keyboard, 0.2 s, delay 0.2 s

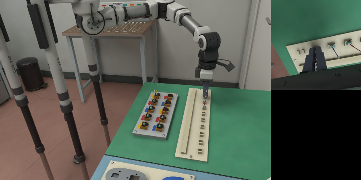R 251 518 834, 0 100 0, -29 0 -96, 5. Base. Camera 1346, -4 50 87, 100 8 0

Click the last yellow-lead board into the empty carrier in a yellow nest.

> a29 r14 x5
